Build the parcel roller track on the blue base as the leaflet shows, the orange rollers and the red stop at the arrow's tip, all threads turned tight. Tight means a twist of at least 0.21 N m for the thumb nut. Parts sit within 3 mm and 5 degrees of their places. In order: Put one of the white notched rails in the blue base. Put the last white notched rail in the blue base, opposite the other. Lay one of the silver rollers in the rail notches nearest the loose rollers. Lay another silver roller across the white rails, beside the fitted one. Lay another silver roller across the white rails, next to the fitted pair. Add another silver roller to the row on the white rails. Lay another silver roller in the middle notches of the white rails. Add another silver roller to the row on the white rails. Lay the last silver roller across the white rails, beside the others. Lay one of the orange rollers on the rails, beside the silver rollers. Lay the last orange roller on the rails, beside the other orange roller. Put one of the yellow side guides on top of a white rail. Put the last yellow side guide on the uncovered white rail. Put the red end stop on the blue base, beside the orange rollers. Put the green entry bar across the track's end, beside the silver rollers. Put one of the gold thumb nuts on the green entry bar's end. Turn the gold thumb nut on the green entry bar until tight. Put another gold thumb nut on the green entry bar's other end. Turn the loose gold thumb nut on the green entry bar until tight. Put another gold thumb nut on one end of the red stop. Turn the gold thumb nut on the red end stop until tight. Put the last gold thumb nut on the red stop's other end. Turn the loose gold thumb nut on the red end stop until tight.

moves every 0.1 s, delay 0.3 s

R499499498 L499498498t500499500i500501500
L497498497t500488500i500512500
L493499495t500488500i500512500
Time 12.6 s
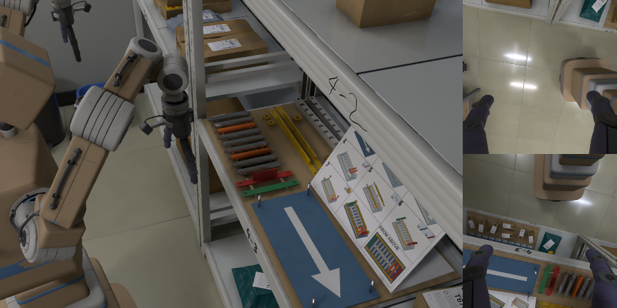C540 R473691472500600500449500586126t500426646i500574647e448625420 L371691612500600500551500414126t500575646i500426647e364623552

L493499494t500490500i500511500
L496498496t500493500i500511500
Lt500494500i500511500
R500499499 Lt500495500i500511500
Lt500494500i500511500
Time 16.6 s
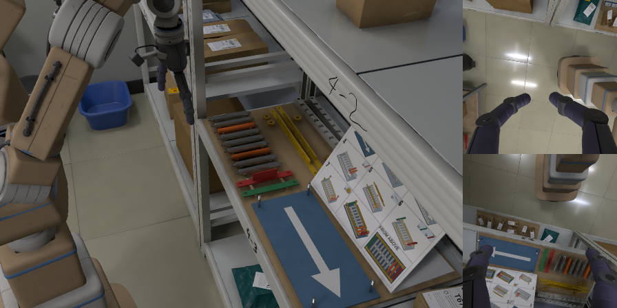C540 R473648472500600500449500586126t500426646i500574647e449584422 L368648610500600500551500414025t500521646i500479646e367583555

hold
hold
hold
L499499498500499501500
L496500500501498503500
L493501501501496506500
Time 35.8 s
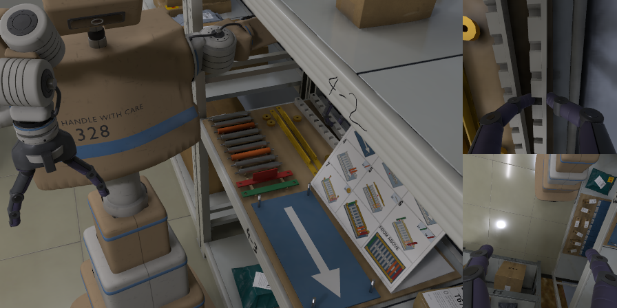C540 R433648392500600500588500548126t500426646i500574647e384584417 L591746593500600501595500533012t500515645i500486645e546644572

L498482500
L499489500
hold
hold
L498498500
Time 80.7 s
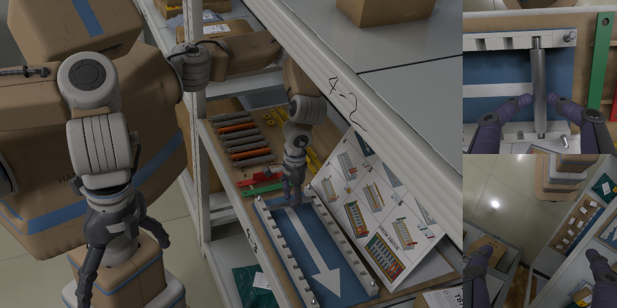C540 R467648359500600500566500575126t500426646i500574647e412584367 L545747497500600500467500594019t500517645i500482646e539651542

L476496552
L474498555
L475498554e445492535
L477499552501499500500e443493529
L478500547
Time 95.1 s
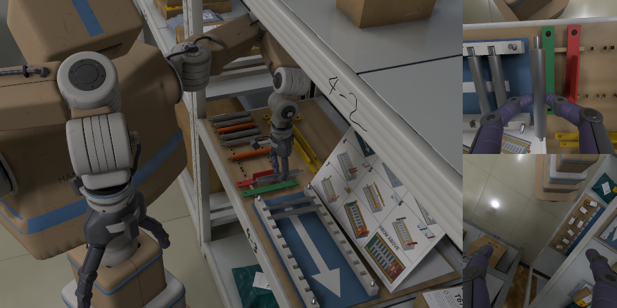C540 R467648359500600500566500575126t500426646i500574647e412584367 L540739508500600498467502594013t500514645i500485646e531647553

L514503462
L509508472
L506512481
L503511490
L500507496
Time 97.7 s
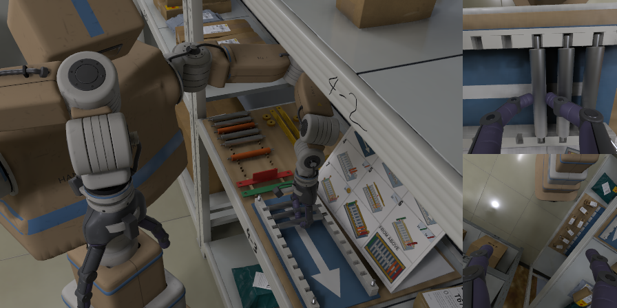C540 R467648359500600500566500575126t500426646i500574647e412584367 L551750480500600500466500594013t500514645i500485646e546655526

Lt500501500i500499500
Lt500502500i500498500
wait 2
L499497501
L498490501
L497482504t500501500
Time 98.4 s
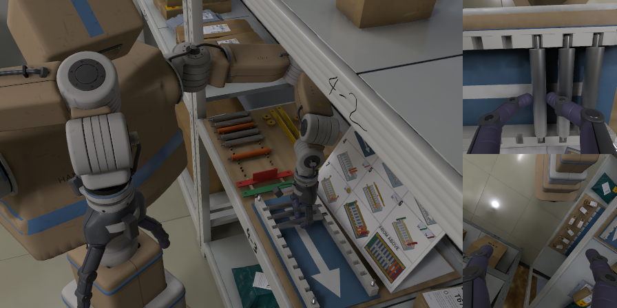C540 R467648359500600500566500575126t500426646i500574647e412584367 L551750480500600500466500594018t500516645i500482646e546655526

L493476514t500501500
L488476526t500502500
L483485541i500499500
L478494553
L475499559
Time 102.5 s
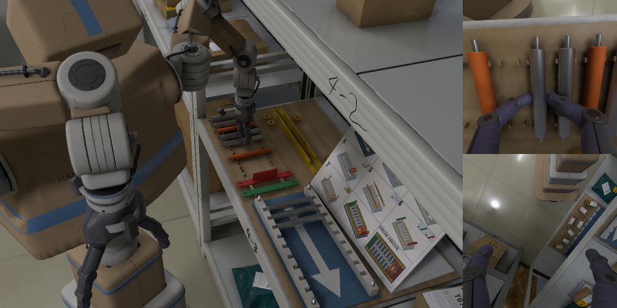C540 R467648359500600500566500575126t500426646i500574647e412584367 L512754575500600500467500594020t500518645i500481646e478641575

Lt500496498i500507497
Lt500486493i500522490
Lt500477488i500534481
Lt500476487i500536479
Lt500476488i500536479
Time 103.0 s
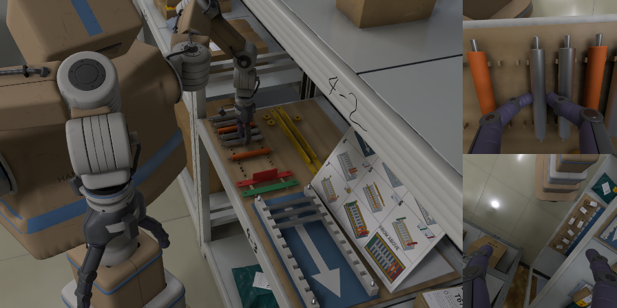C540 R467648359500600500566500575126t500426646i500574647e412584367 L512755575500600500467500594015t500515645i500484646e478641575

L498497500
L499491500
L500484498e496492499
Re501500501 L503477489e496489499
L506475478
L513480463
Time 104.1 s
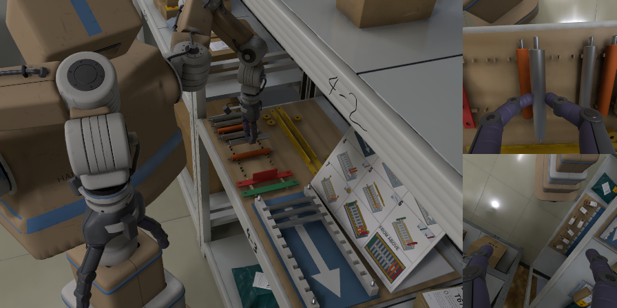C540 R467648359500600500566500575126t500426646i500574647e412584367 L519744557500600500467500594013t500514645i500484646e486637574

L521493441e558514478
L522494440e560515470
L522494441
L522495442
L522496439
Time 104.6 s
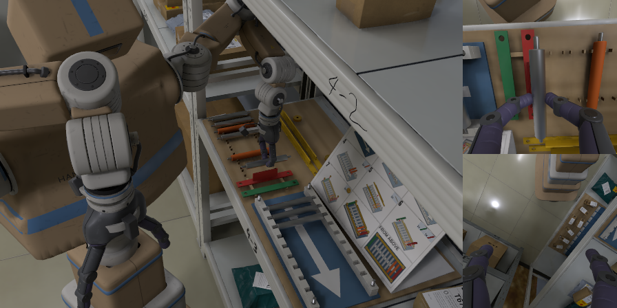C540 R467648359500600500566500575126t500426646i500574647e412584367 L532741526500600500467500594013t500514645i500484646e516644565

L521497440
L520498442
L519498445
L517501451e523503450
L514504459e517499456
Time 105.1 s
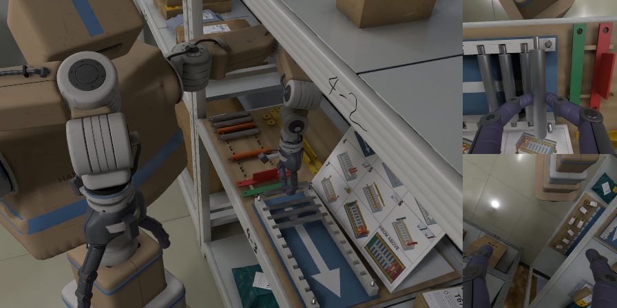C540 R467648359500600500566500575126t500426646i500574647e412584367 L544740495500600500467500594013t500514645i500484646e540650540

L511508471e511499466
L507511481e506505476
L503511490
L500508497
L498503499
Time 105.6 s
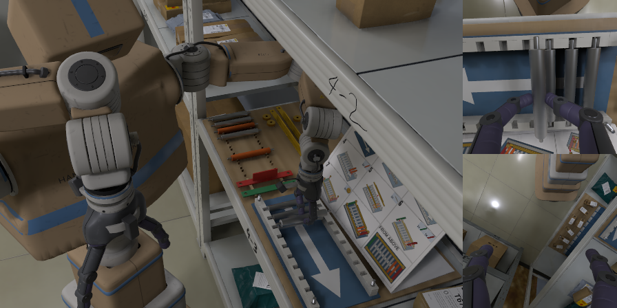C540 R467648359500600500566500575126t500426646i500574647e412584367 L552742474499600501467499594013t500514645i500484646e548650522

L498500500
hold
hold
Lt500478489i500535481
Lt500480490i500532482
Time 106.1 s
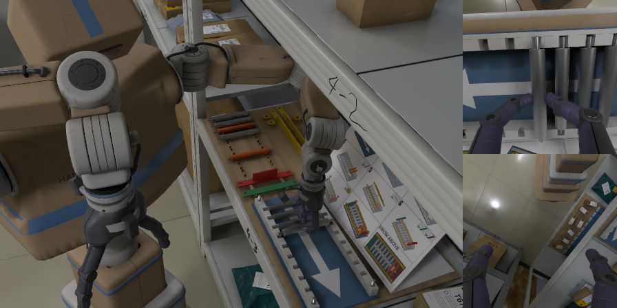C540 R467648359500600500566500575126t500426646i500574647e412584367 L553747472500600500467500594013t500514645i500484646e549653519

L499499500t500481491i500530484
L499501500t500482492i500529485
L499502500i500528486
L499502500t500483492
L499502500i500527486
L498502500
L498502500i500526487
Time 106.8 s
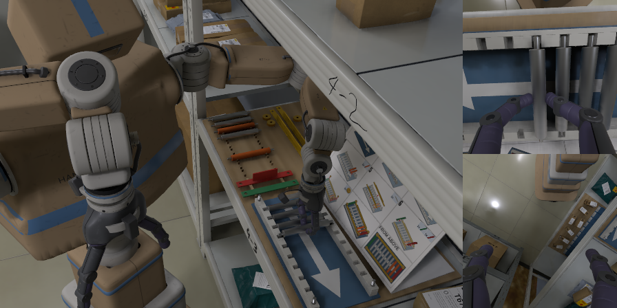C540 R467648359500600500566500575126t500426646i500574647e412584367 L554748472500600500467500594013t500514645i500484646e549653519

L498502500
L499502500
Lt500484493
hold
L498498500500499499500
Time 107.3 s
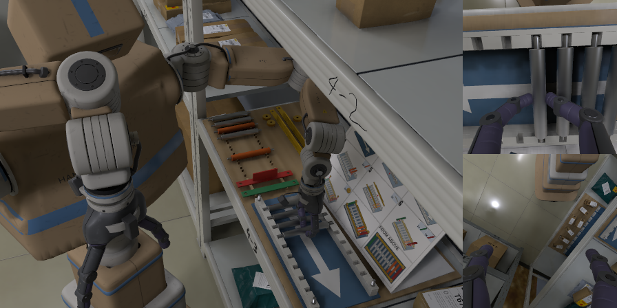C540 R467648359500600500566500575126t500426646i500574647e412584367 L554750472500600500467500594013t500514645i500484646e549654518

hold
L499498501500500500500
hold
L499498500
Lt500488495i500520492
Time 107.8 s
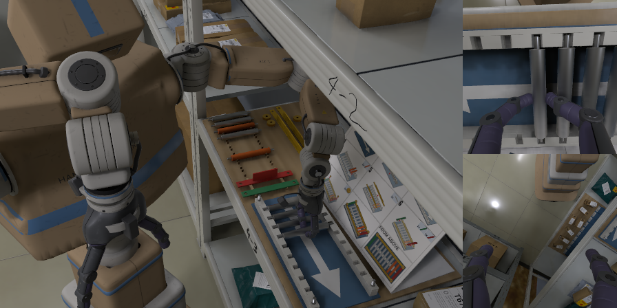C540 R467648359500600500566500575126t500426646i500574647e412584367 L554750472501600500466500594014t500514645i500484646e549655518

Lt500496499i500507498
Lt500501500i500499500
Lt500502500i500498500
hold
hold
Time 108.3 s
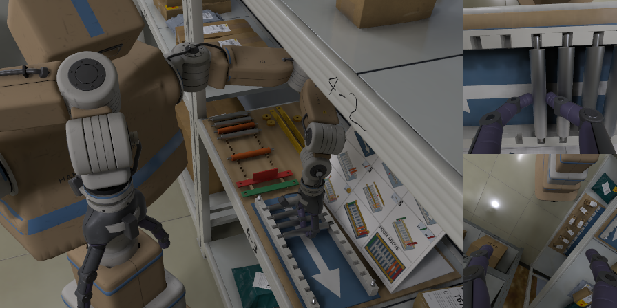C540 R467648359500600500566500575126t500426646i500574647e412584367 L554750472500600500467500594016t500515646i500483647e549654518

L498497501
L498489502
L497481504t500502500
L493476514t500502500
L488477528
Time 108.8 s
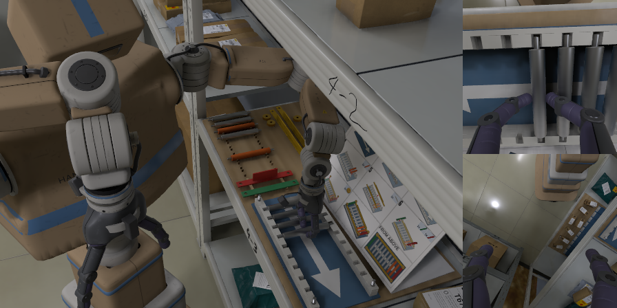C540 R467648359500600500566500575126t500426646i500574647e412584367 L554749472500600500467500594018t500516645i500482646e549654519

L482485544t500501501
L478494555t500501501i500499500
L475498561
L475499561t500501500
L475500560
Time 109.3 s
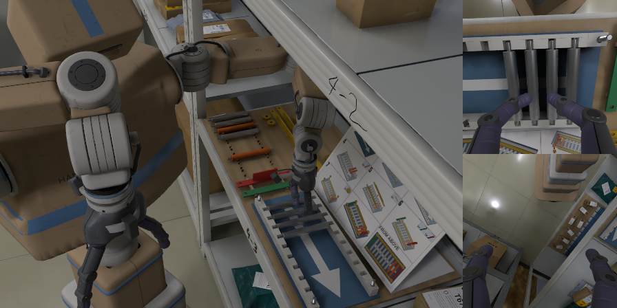C540 R467648359500600500566500575126t500426646i500574647e412584367 L547740490501600500467501594021t500519646i500482646e542649538

L474500562e448490550
L475500560e443491544
L475501560e439492537
L475501561
L475501561
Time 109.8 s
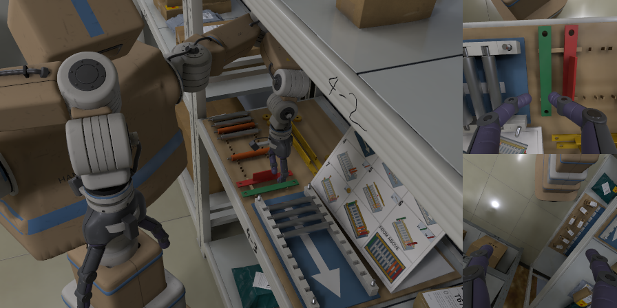C540 R467648359500600500566500575126t500426646i500574647e412584367 L534741522500600500467500594022t500520646i500481646e516645565

L475502562
L476502560e447491508
L477501558e457493503
L476501556e466493500
L478501550e481486498
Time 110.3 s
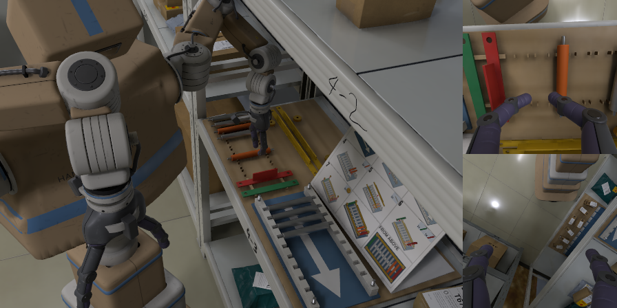C540 R467648359500600500566500575126t500426646i500574647e412584367 L521743554500600500466500594023t500520646i500481646e484639575

L482501543e493485498
L486500534e501486498
L489500527e505488498
L492500517e507490498
L495499511
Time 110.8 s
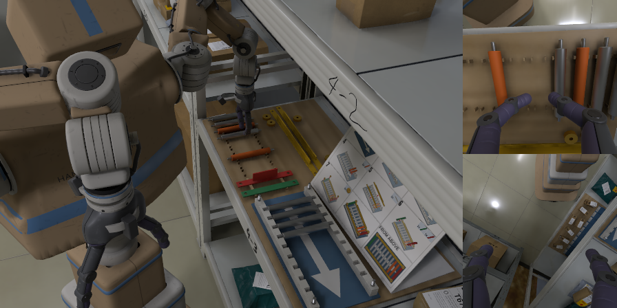C540 R467648359500600500566500575126t500426646i500574647e412584367 L511744578500600499466501594023t500520646i500481646e474632574

L497498505
hold
hold
hold
L499503499
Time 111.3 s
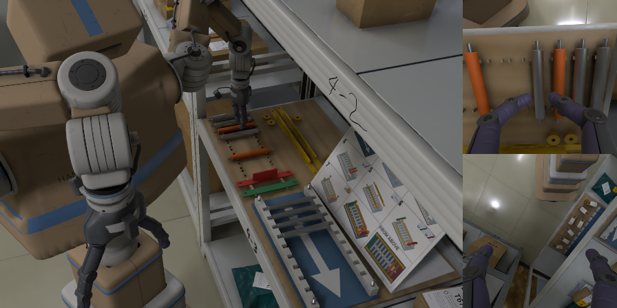C540 R467648359500600500566500575126t500426646i500574647e412584367 L509744584500600500467500594023t500520646i500481646e476630574

L499507499
L500513499
L500517499501501500500
L500517500
L499514500
L498508499
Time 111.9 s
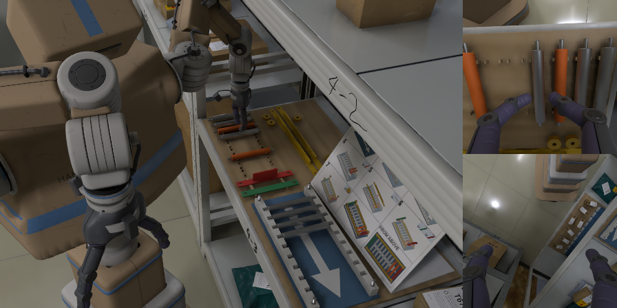C540 R467648359500600500566500575126t500426646i500574647e412584367 L509747584500600500467500594023t500520646i500481646e477632574

L499504499
L499501500
hold
hold
Lt500502501
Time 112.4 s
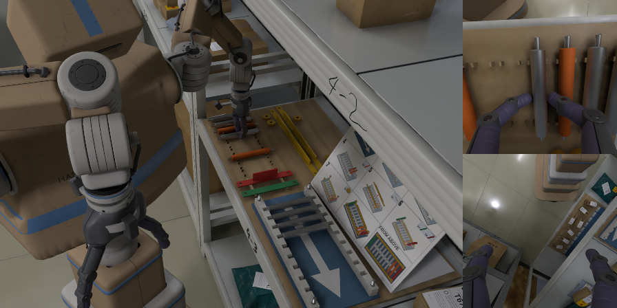C540 R467648359500600500566500575126t500426646i500574647e412584367 L509754583500600501467499595021t500519646i500481646e479638575

Lt500496500i500505500
hold
Lt500495500i500505500
Lt500496498i500507497
Lt500487494i500522490
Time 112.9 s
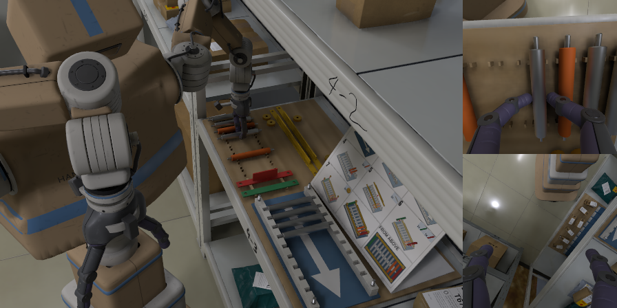C540 R467648359500600500566500575126t500426646i500574647e412584367 L509754584500600501467499595017t500516646i500482647e479638575

Lt500478488i500534481
Lt500475487i500536479
Li500536479
L499495500
L499487499
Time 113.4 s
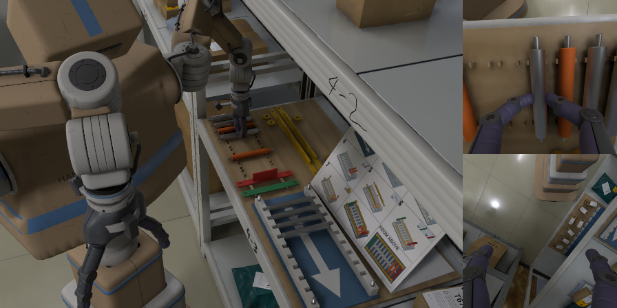C540 R467648359500600500566500575126t500426646i500574647e412584367 L509755584500600501467499595013t500514645i500485646e479638575

L501480493
L505476483
L511479469
L517486454
L521492443
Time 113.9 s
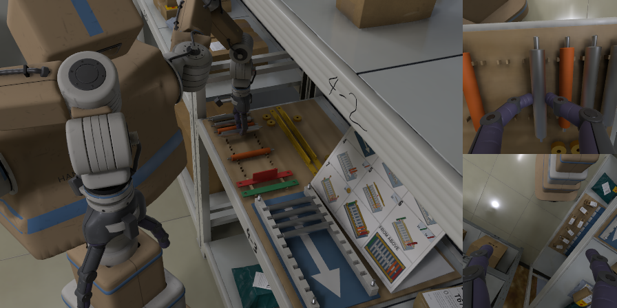C540 R467648359500600500566500575126t500426646i500574647e412584367 L510748580500600501467499595013t500514645i500485646e478632574

L523493438e532508498
L522493439e537513496
L522493438
L522493437499500500500
L522493439
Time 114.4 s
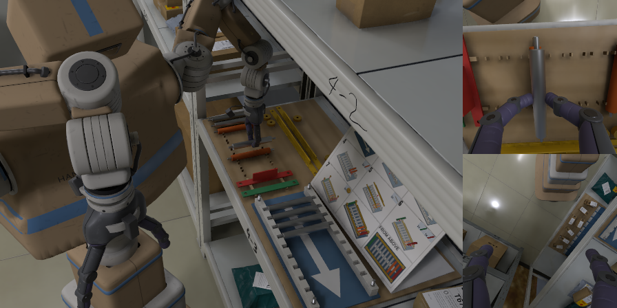C540 R467648359500600500566500575126t500426646i500574647e412584367 L522743552500600501467499595013t500514645i500485646e491633573

L522494438
L522495438
L522495439
L522495439
L522496438
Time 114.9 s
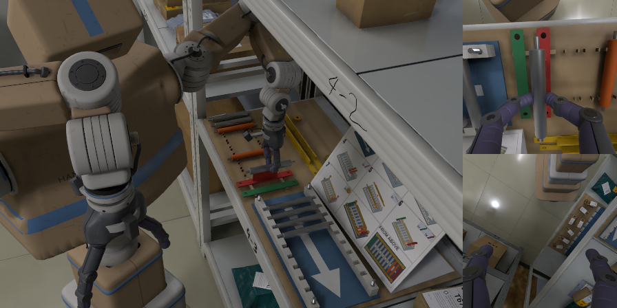C540 R467648359500600500566500575126t500426646i500574647e412584367 L534741519500600501468499595013t500514645i500485646e520643562

L522497438e540515445
L521498439e534508442
L520498442e528497442
L518499447e521491446
L517501454e514493453
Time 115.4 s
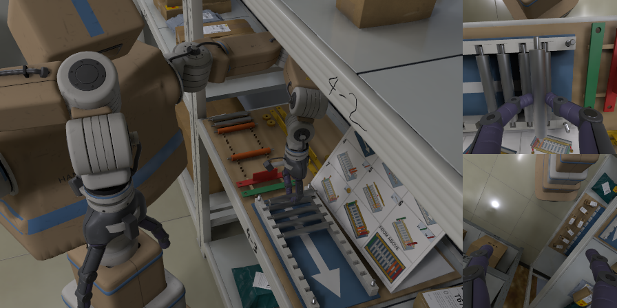C540 R467648359500600500566500575126t500426646i500574647e412584367 L547740487499600501467499594013t500514645i500485646e543652535

L513506465
L508511474
L504512484
L502510493
L500506498
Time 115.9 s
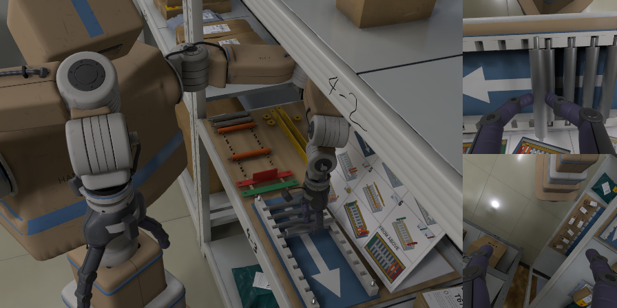C540 R467648359500600500566500575126t500426646i500574647e412584367 L556743465499600501467499595013t500514645i500485646e550651512

hold
hold
hold
L498499501t500478489i500533481
Lt500480490i500531483
L498500501t500481491i500530485
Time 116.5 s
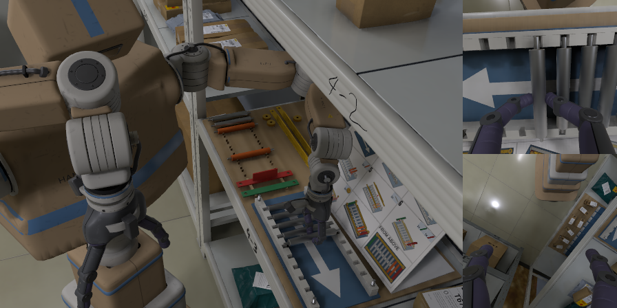C540 R467648359500600500566500575126t500426646i500574647e412584367 L557747463500600501467499595013t500514645i500485646e550653510

L498501501i500529485
L498502501t500482492i500528486
L498502500i500527486
L499502500t500483492i500527487
L499502500499500499500
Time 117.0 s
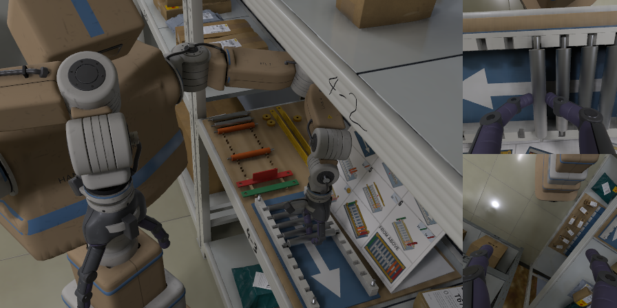C540 R467648359500600500566500575126t500426646i500574647e412584367 L556748464500600501467499595013t500514645i500485646e550653510

L498502500i500526487
L498503500
hold
hold
L499499500
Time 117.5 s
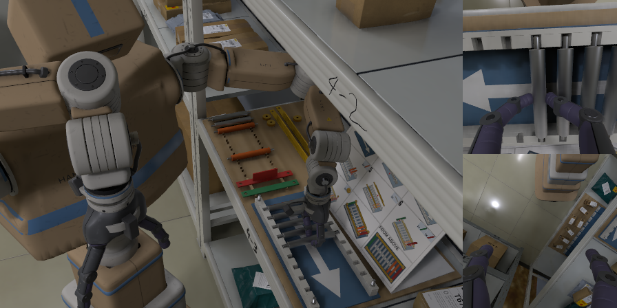C540 R467648359500600500566500575126t500426646i500574647e412584367 L556750464501600500467500595013t500514645i500485646e550655510

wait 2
Lt500491497i500514495
Lt500501500i500501500
Lt500502500i500498500
Lt500502500i500498500
hold
Lt500501500
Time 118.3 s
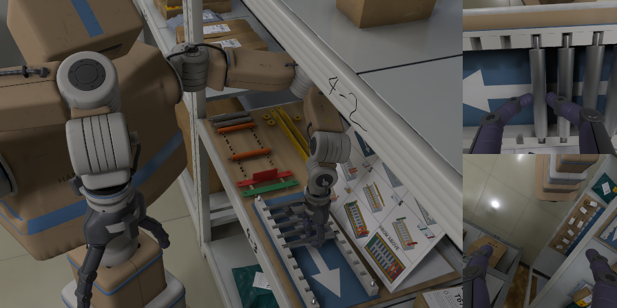C540 R467648359500600500566500575126t500426646i500574647e412584367 L556750463501600500467501595015t500515646i500484646e550655510

L498495501
L498486502t500502500
L495477509
L491473520
L486479535t500501501
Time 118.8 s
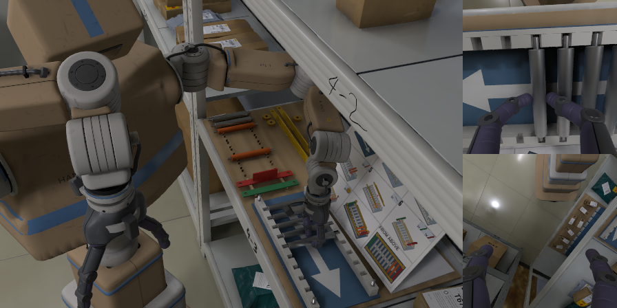C540 R467648359500600500566500575126t500426646i500574647e412584367 L556748464500600500467500595019t500517645i500482646e550654511

L481489550t500501501i500499500
L477496559
L476499561500500501500t500501500
L475499561499500501500
L475499561
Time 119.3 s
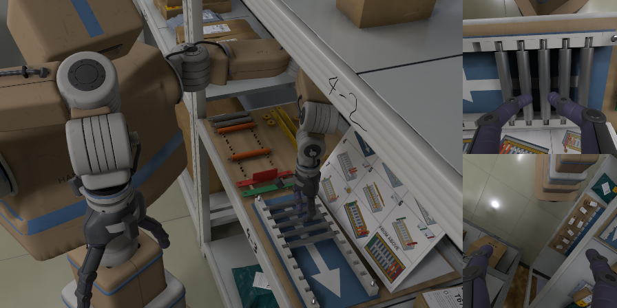C540 R467648359500600500566500575126t500426646i500574647e412584367 L549740484501600499467501595021t500519646i500481646e544650533

L476499561500500500500
Re502501501 L476499561e444492548
L476499561500500500500e438492543
L475500561e435491535
L476500561500500500500e435490526
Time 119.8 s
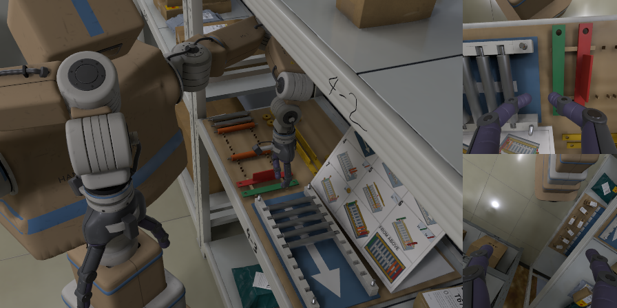C540 R467648359500600500566500575126t500426646i500574647e412584367 L536740516501600498467502595022t500520646i500481646e520646562

L476500561
L476501561
L476502562500500499500
L476502560
L475502561500500500500e472486499
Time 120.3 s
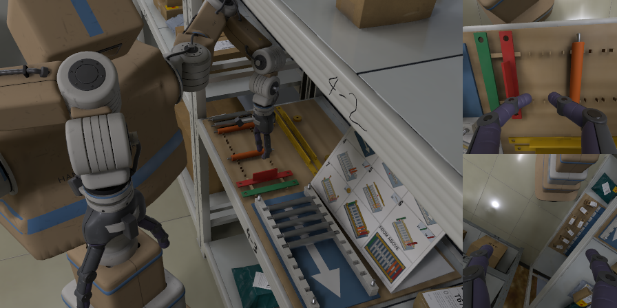C540 R467648359500600500566500575126t500426646i500574647e412584367 L523741549501600497467503594022t500520646i500481646e486640575

L476502560499500500500e491478497
L477501559e503476496
L480500553
L482500546
L485500537
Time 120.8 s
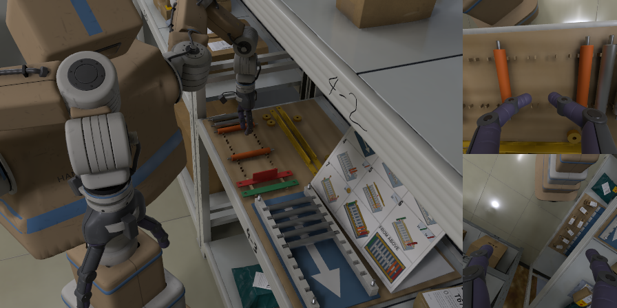C540 R467648359500600500566500575126t500426646i500574647e412584367 L511743580501600495467505594022t500520646i500481646e475631574

L488500530
L491500522
L494500514
L496499507
L498499502500500499500
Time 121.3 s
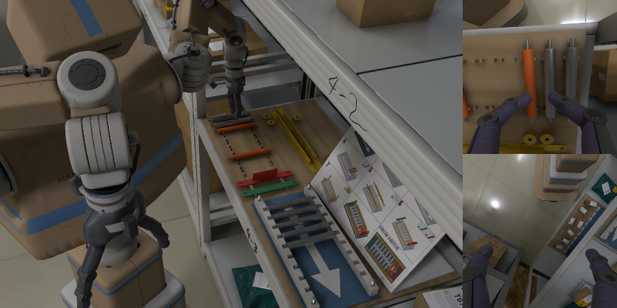C540 R467648359500600500566500575126t500426646i500574647e412584367 L504744599501600495467505594022t500520646i500481646e476633574

hold
hold
hold
hold
L498502500
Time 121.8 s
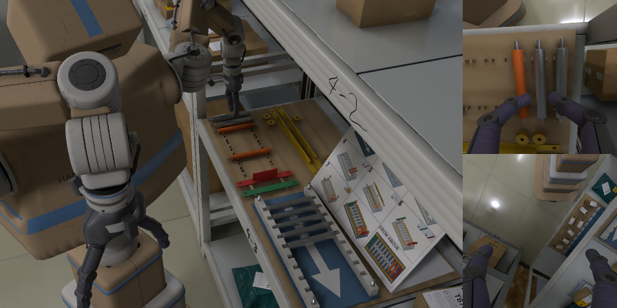C540 R467648359500600500566500575126t500426646i500574647e412584367 L503744601502600495467506594022t500520646i500481646e475633574

L498506500
L498513500500500501500
L499517500
L499517500
L499514499
L499508499
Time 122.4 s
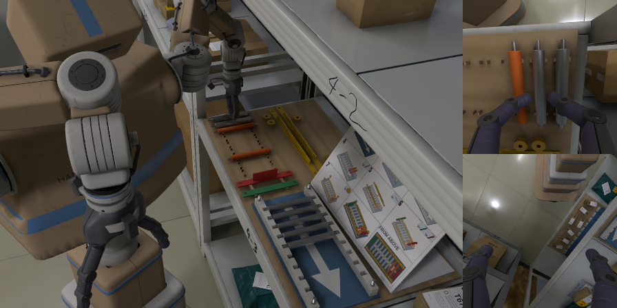C540 R467648359500600500566500575126t500426646i500574647e412584367 L503749601501600495467505594022t500520646i500481646e477638575

L499503500
L499501500
Lt500502501
Lt500503501
Li500499501
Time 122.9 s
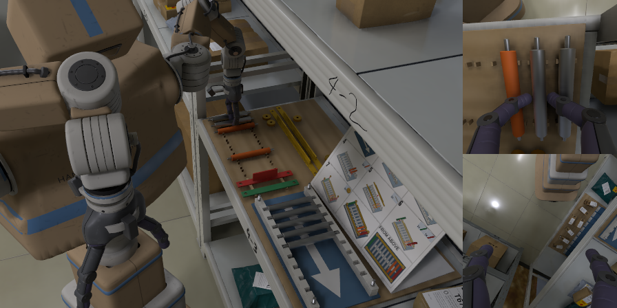C540 R467648359500600500566500575126t500426646i500574647e412584367 L503754601501600495467505594020t500518645i500482646e478642575

Lt500504501
Lt500498501i500504501
Lt500497501i500504500
Lt500496501i500505500
Lt500496498i500509497
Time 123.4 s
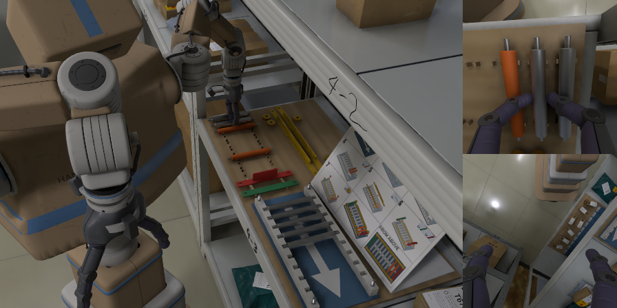C540 R467648359500600500566500575126t500426646i500574647e412584367 L503754601501600495467505594018t500517646i500483647e478642575

Lt500486493i500523489
Lt500477487i500535479
Lt500475487i500537478
Lt500475487i500537478
L498497500
L498491500t500476487
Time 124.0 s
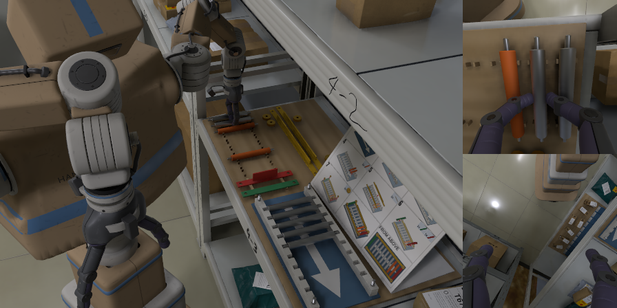C540 R467648359500600500566500575126t500426646i500574647e412584367 L503754601501600495467505594013t500514645i500485646e478642575

L499484498
L503477489
L508475477
L514481461501500500500
L518489447
L522493439
